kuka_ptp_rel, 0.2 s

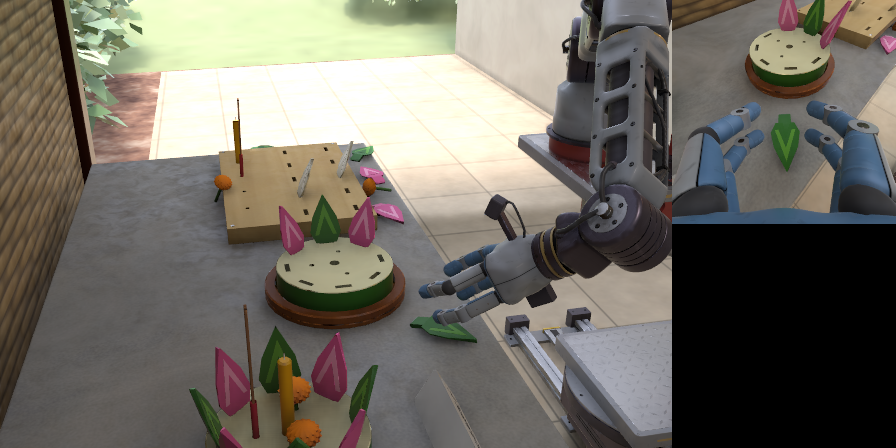R joints -64 64 63 -52 82 -140, 753 505 887, 58 -58 -57, -71 -71 0, 50, tips 18 -33 147, 18 33 147, -18 33 147, -18 -33 147. Torso joints 392. Base. Camera 1038 1297 1379, -15 -89 -43, -98 18 -2

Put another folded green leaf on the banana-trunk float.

PTP_REL {A1 -0.02, A2 0.01, A3 0.23, A4 -0.14, A5 -0.30, A6 0.04}
GRIP(49.6)
